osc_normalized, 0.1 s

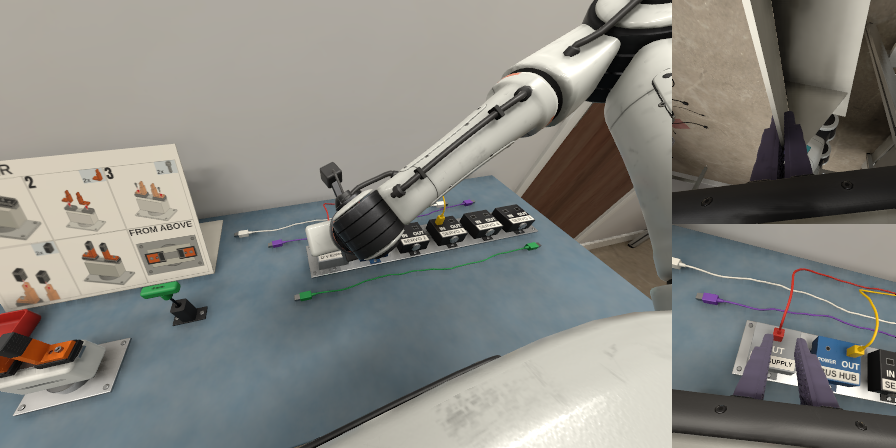R 454 -140 953, 62 -8 -78, -6 -100 6, 28. L 18 616 809, -21 -49 -85, 96 5 -27, 3. Base. Head -20 46. Camera 146 -28 1332, 65 -24 -72, -34 -94 0

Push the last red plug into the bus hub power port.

[0.004, -0.038, 0.054, -0.067, 0.061, 0.063, 0.56, 0.000, 0.000, 0.000, 0.000, 0.000, 0.000, 0.99, 0.000, 0.000, 0.000, 0.000, 0.000]
